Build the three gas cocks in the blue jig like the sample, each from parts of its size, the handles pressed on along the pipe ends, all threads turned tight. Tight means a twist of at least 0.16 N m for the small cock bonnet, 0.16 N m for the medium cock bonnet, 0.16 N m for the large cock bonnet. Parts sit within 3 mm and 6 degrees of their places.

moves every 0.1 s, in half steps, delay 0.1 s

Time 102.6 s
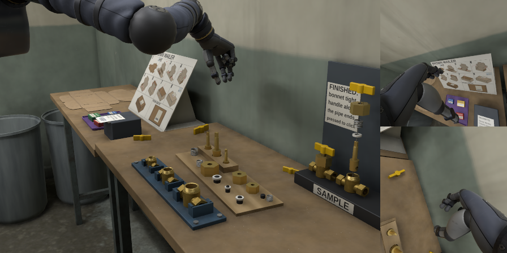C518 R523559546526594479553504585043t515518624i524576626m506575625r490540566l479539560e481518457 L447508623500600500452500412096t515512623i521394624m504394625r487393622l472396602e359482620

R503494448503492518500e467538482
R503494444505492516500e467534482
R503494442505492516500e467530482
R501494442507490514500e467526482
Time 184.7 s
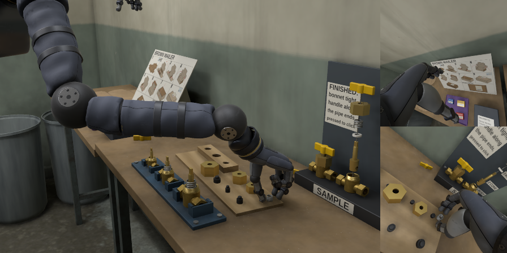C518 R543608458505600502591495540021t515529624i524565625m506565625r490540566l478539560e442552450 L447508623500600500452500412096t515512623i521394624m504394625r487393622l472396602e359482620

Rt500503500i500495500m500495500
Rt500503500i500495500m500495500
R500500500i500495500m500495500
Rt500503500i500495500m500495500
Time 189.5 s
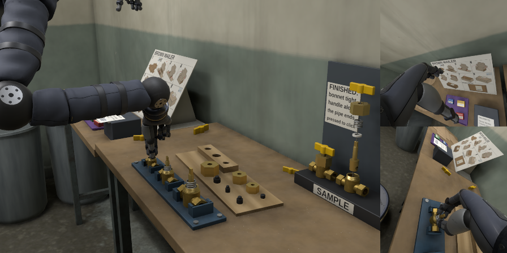C518 R473600508500600505490495599007t515534624i524557626m506555625r490543556l478542551e414549439 L447508623500600500452500412096t515512623i521394624m504394625r487393622l472396602e359482620

Rt500497500i499504500m500503500
Rt500496500i499504500m500504500
Rt500488500i500513500m500514500r500498504l500499504
Rt500481500i500519500m500521500l500499503
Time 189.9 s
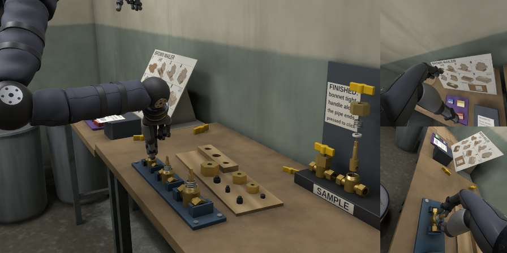C518 R473600508500600505490495599014t515531624i523561626m506558625r490543556l478542551e414549439 L447508623500600500452500412096t515512623i521394624m504394625r487393622l472396602e359482620

Ri500517499m500519500r500498507l501498506
Rt500491500r500499504l500499503
Rr500500504l500500503
Rr500500502l500500502
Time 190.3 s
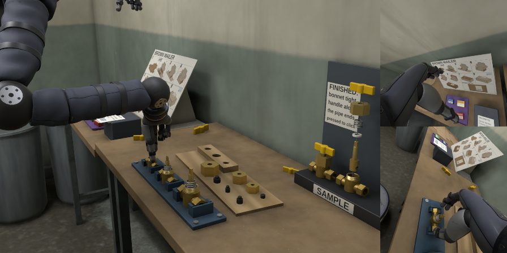C518 R473600508500600505490495599053t515513624i523580625m507580625r490541563l478540557e414549439 L447508623500600500452500412096t515512623i521394624m504394625r487393622l472396602e359482620

Rr500500502
Rr500500502
Rl501500501
Rr500499501
R500496500
R500482500
R500466500
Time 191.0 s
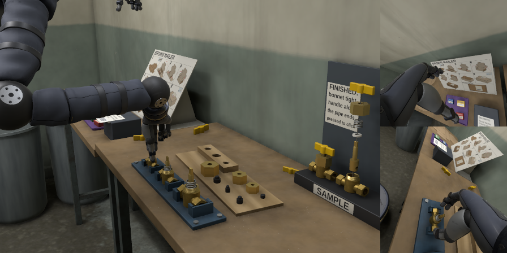C518 R473600508500600505490495599053t515512624i523581625m507581625r490540566l479540559e414549438 L447508623500600500452500412096t515512623i521394624m504394625r487393622l472396602e359482620

R500454500
R504454498498496500500
R530472490498480502500
R559496483498464500500
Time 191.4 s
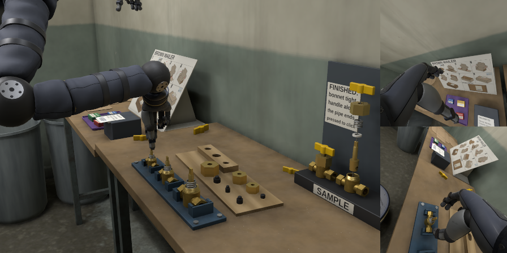C518 R474591508500600504487496599053t515512624i523581625m507581625r490540566l479540559e416546436 L447508623500600500452500412096t515512623i521394624m504394625r487393622l472396602e359482620

R579512478498454500500
R585522475498450500500
R585524475496448498500
R583524477496448496500
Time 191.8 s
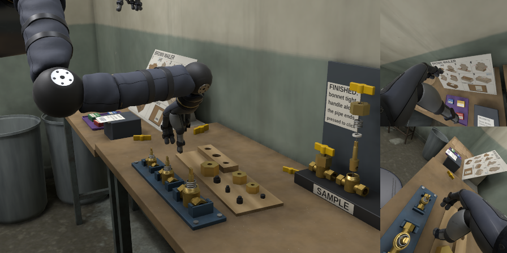C518 R491594503498600503454497589053t515512624i523581625m506581625r490540566l479540559e438543437 L447508623500600500452500412096t515512623i521394624m504394625r487393622l472396602e359482620

R579522478498450498500
R573522478498454498500
R557516481498464496500
R539510486498476498500
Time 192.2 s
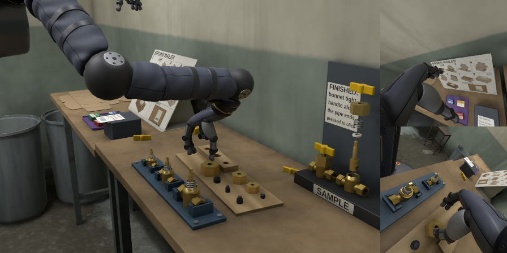C518 R507599498499600500425499566053t515512624i523581625m506581625r490540566l479540559e461537446 L447508623500600500452500412096t515512623i521394624m504394625r487393622l472396602e359482620

R520506491500488498500
R504502498500496498500
R498500500
hold
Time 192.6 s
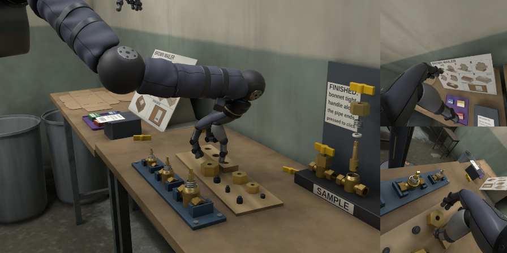C518 R511600497500600500420500560053t515512624i523581625m506581625r490540566l479540559e466535450 L447508623500600500452500412096t515512623i521394624m504394625r487393622l472396602e359482620

R500502500
R498514500
R498526500
R498530500
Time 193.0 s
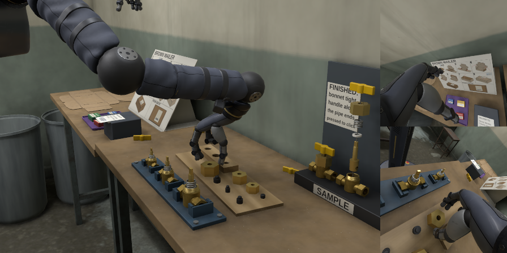C518 R511602497500600500420500560053t515512624i523581625m506581625r490540566l479540559e466535451 L447508623500600500452500412096t515512623i521394624m504394625r487393622l472396602e359482620

R498528502
R498518500
hold
R500500500
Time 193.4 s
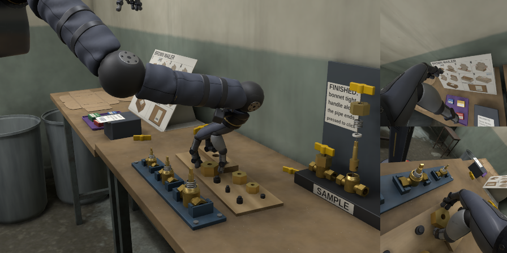C518 R511607497500600500420500560053t515512624i523581625m506581625r490540566l479540559e466537453 L447508623500600500452500412096t515512623i521394624m504394625r487393622l472396602e359482620

hold
Rt500505500i501496500m500496500
Ri501495500m500495500
Rt500505500m500495500
Rt500504500i500496500m500495500
Rt500504500i500496500m500495500
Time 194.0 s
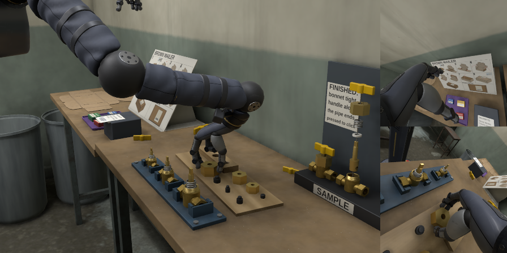C518 R511607497500600500420500560044t515517624i524576625m506576625r490540566l479540559e466537453 L447508623500600500452500412096t515512623i521394624m504394625r487393622l472396602e359482620

Rt500504500i500496500m500495500
Rt500499500i500496500m500501500
Rt500504499i499499500m500498499
Rt501513498i499496500m500494498r500501498l500500499
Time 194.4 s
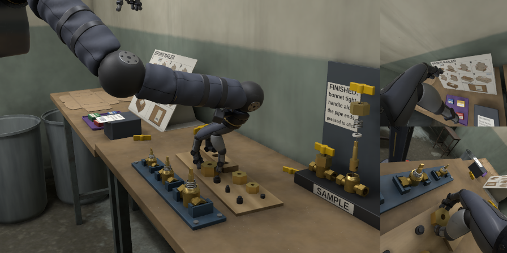C518 R511607497500600500420500560040t515518625i524573625m506573626r490540566l479540559e466537453 L447508623500600500452500412096t515512623i521394624m504394625r487393622l472396602e359482620

Rt502521495i499493498m499490497r500500497l500500497
R500496500t502522495i499491498m499490497
R500484500t502522495i499490498m499489497r500500497
R498468498500502500500t501521495r500500497l501501498
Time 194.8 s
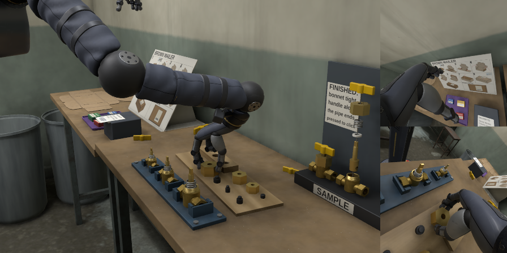C518 R511607497500600500420500560037t515521624i524573625m506572625r490540563l479540557e466537453 L447508623500600500452500412096t515512623i521394624m504394625r487393622l472396602e359482620

R493454484500506500500l501501498
R488446467498510498500r500500497l501501498
R481450443496514496500l500500498
R476456423496520494500
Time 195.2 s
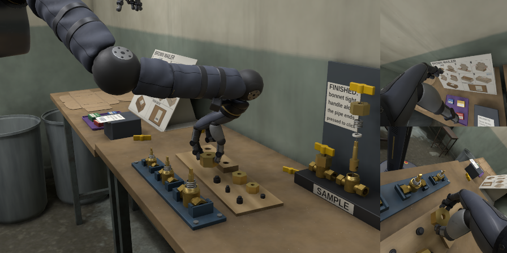C518 R510598493501600499423501563037t515521624i523573625m506572625r490540560l479541554e463534447 L447508623500600500452500412096t515512623i521394624m504394625r487393622l472396602e359482620

R473458415494524494500r500501498l500500498
R473458415494524496500
R473458415494524496500
R473458417492524496500r499501499l500501499
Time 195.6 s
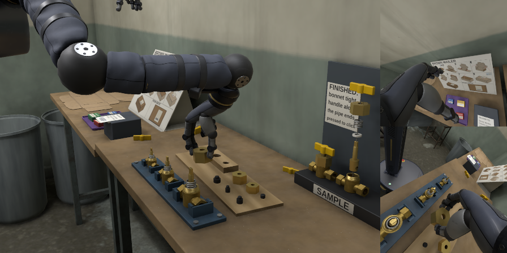C518 R505588476505600495434507575037t515521624i523573625m506572625r491541558l479541552e450531434 L447508623500600500452500412096t515512623i521394624m504394625r487393622l472396602e359482620

R473460419492522496500
R476466425494520496500
R483488447496514498500t501521495r500501499
R490510470496508500500
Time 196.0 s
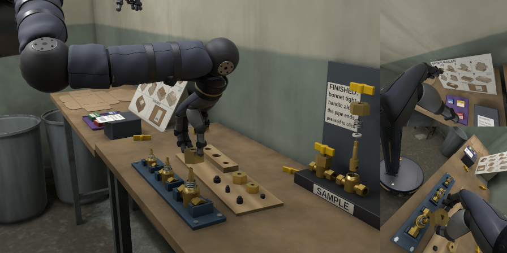C518 R501580459506599490447512584037t515521624i523573625m506572625r490542557l478542551e438528426 L447508623500600500452500412096t515512623i521394624m504394625r487393622l472396602e359482620

R497514488498504500500
hold
hold
hold
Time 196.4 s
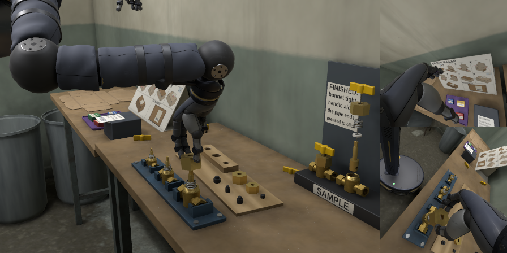C518 R499581453506599488452514587037t515521624i523573625m506572625r490542556l478542551e435528426 L447508623500600500452500412096t515512623i521394624m504394625r487393622l472396602e359482620

hold
hold
R500508500
R498516502
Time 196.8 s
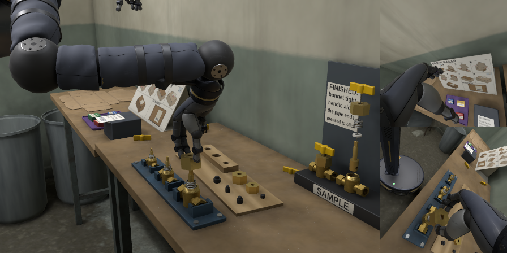C518 R499581453506599488452514587037t515521624i523573625m506572625r490542556l478542551e435528426 L447508623500600500452500412096t515512623i521394624m504394625r487393622l472396602e359482620

R498518502500498500500
R498516500
R498518500
R496518502
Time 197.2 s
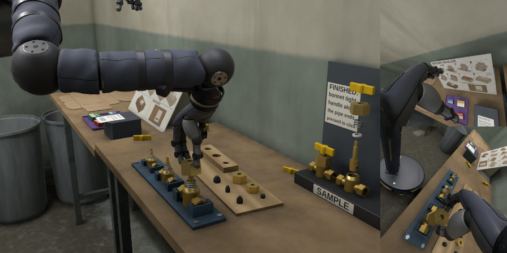C518 R499585454506599488451514586037t515521624i523573625m506572625r490542556l478542551e435529426 L447508623500600500452500412096t515512623i521394624m504394625r487393622l472396602e359482620

R498512502
R500506500500498500500t500520496r500501499
hold
R500500498
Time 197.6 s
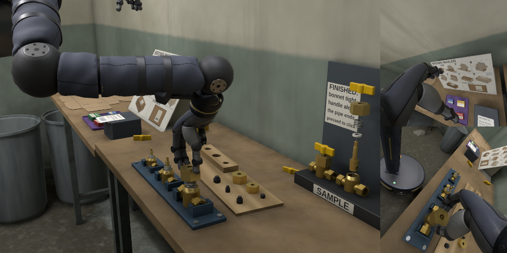C518 R499588454506599488451514586037t515521624i523573625m506572625r490542556l478542551e435530427 L447508623500600500452500412096t515512623i521394624m504394625r487393622l472396602e359482620

R500500498
R500502500
R498508502
R498514504
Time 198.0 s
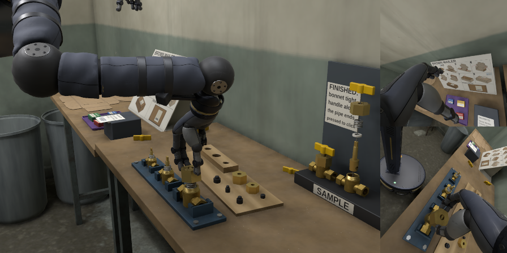C518 R499589453506599488450514586037t514521624i523572625m506572625r490543556l478542551e435530427 L447508623500600500452500412096t515512623i521394624m504394625r487393622l472396602e359482620

R498512502
R498506500
R498502498t502521495i499490498m500489497
R500502498
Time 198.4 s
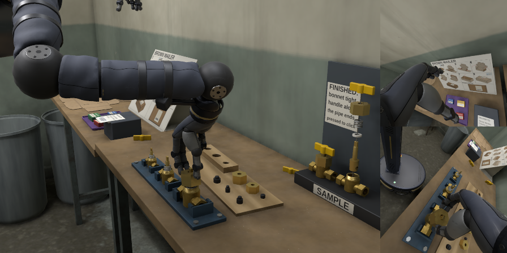C518 R499591454506599488450514586037t514521624i523572625m506572625r490543556l478542551e435531428 L447508623500600500452500412096t515512623i521394624m504394625r487393622l472396602e359482620

R502502496504500502500
R504500494508500504500
R502502496512500505500
R500506500514500507500
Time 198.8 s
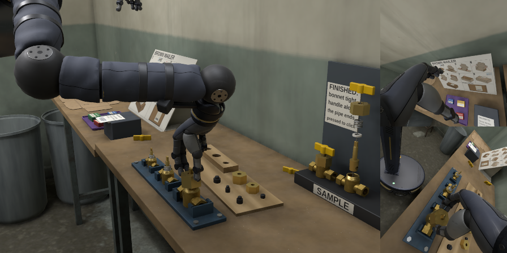C518 R499592453505599491450510586037t514521624i523572625m506572625r490543556l478542551e436531428 L447508623500600500452500412096t515512623i521394624m504394625r487393622l472396602e359482620

R500508500512500507500
R500508500508500504500
hold
hold
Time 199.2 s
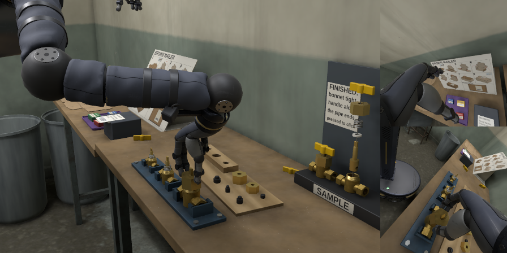C518 R499593453501600500450500587037t514520624i523572625m506572625r490543556l478542551e438533430 L447508623500600500452500412096t515512623i521394624m504394625r487393622l472396602e359482620

hold
Re497518512
Re495536524
Re496544532
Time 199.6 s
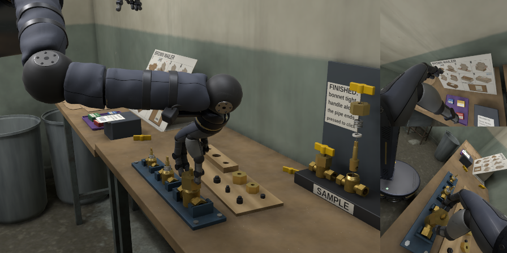C518 R499593453501600500450500587037t514520624i523572625m506572625r490543556l478542551e438534430 L447508623500600500452500412096t515512623i521394624m504394625r487393622l472396602e359482620

Re498544534
Re499532526
hold
hold
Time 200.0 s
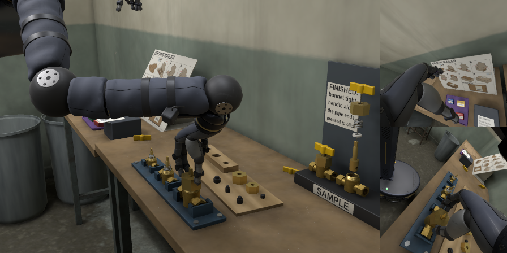C518 R499593454500600500450500587037t514520624i523572625m506572625r490543556l478542551e437542437 L447508623500600500452500412096t515512623i521394624m504394625r487393622l472396602e359482620

R500502500498546500500e465490480
R500502500500592500500e427498478
R498502500500610500500
R498502500500610500500
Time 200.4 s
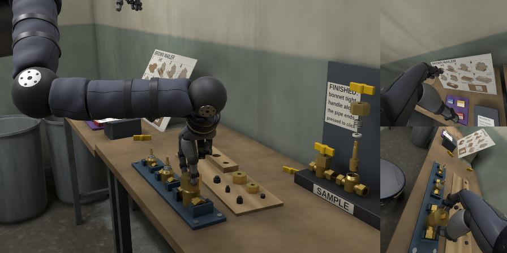C518 R499593454500600500491500600037t513520624i524572625m506572625r490543556l478542551e430542434 L447508623500600500452500412096t515512623i521394624m504394625r487393622l472396602e359482620

R500502500500610500500t504522495
R500502500500612500500
R498502500500612498500e415548565
R498502500500610498500
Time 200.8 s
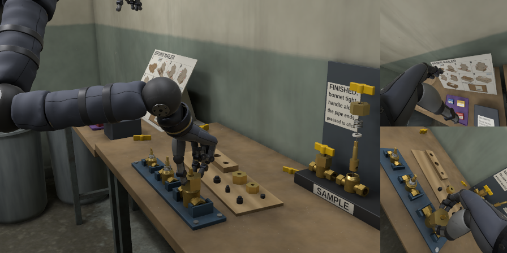C518 R499593454499600499567501574036t513520624i523572625m506572625r490543556l478542551e410550441 L447508623500600500452500412096t515512623i521394624m504394625r487393622l472396602e359482620

R498502500500608500500e451552591
R498504500500608500500e469546594
R498504500500606500500e478528565
R498502500500606500500e492516535
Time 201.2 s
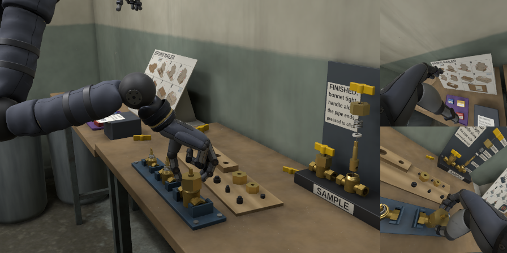C518 R499594454500600500600500504036t513521624i523572625m506572625r490543556l478542551e399561458 L447508623500600500452500412096t515512623i521394624m504394625r487393622l472396602e359482620

R498504500500608500500e513514523
R500504500500610500500e539528552
R500502500500610500500
R500502500498610502500
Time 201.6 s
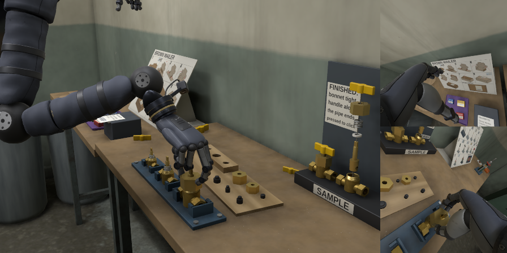C518 R499594453500600501572500431037t514521624i524572625m506572625r490543556l478542551e402565467 L447507623500600500452500412096t515512623i521394624m504394625r487393622l472396602e359482620

R500504500498612502500e595524595
R500502498500612500500e605510594
R500502498500610500500
R500502498500612502500e622480603
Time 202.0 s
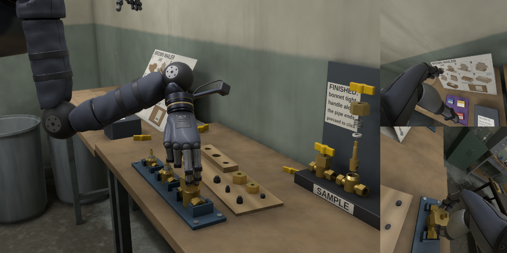C518 R499594453501600501509500400037t514521624i524572625m506572625r490543556l478542551e421571489 L447508623500600500452500412096t515512623i521394624m504394625r487393622l472396602e359482620

R500502498500612502500e639456620
R500502498500612502500e647430614
R500502498498610502500e649406586
R498502498500610502500e647388552
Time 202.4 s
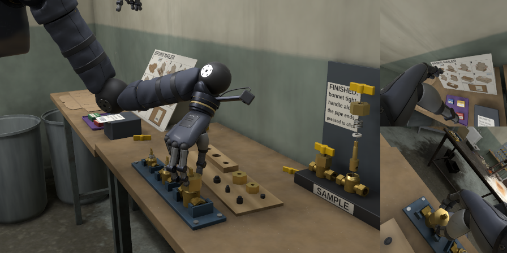C518 R499594453501600501433501426036t514521624i523572625m506572625r490543556l478542551e449562513 L447508624500600500452500412096t515512623i521394624m504394625r487393622l472396602e359482620

R498502498500610500500e639376516
R498502498500610500500e625372481
R498502498500610500500t505521495e607372452
R498504500500608502500e580392433
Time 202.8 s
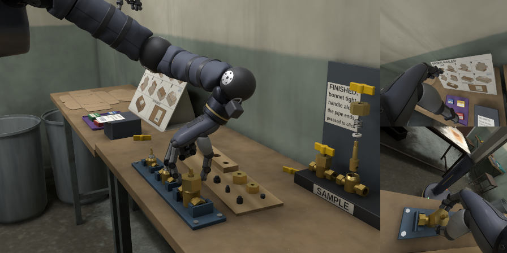C518 R499594453501600500400501509036t514521624i523572625m506572625r490543556l478542551e478536518 L447508623500600500452500412096t515512623i521394624m504394625r487393622l472396602e359482620

R498504500500574502500
R498502498
R498502498500506500500
hold
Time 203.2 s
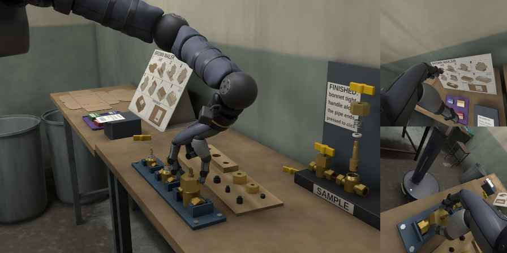C518 R499594454500600500413500550037t515521624i523572625m506572625r490543556l478542551e489522509 L447508623500600500452500412096t515512623i521394624m504394625r487393622l472396602e359482620

Rt502518496i499491498m500491497
Rt500508499i500496499m500496499
Rt499500500i500501500m500501500
Rt500498500i500502500m500502500
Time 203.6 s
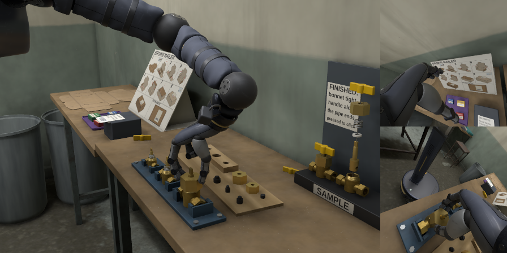C518 R499594454500600501414500550038t515520625i524572625m506572625r490543556l478542551e489522509 L447508623500600500452500412096t515512623i521394624m504394625r487393622l472396602e359482620

Rt500497500i500503500m500503500
Rt500497500i500504500m500504500
Rt500495500i500505500m500505500r500498504l500499501
Rt500497500m500504500l500498505
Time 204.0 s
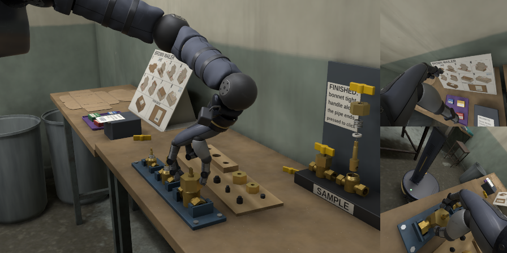C518 R499594453500600500414500550045t515516625i524576625m506576625r490543556l478542551e489522509 L447508623500600500452500412096t515512623i521394624m504394625r487393622l472396602e359482620

Rr500498507l500499504
Rl500499503
R500500500500496500500r500500504l500500502
R500502500500464500500r500500502
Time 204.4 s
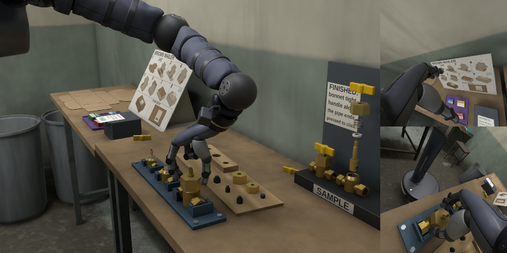C518 R499594453500600500414500550050t515514625i524579625m506579625r490541562l478540555e489522509 L447508623500600500452500412096t515512623i521394624m504394625r487393622l472396602e359482620

R500502500498422500500r500500502l501500502e475526557
R500502502498398500500r500500502
R500502504500394500500l500500502
R500502502500394500500l500500502
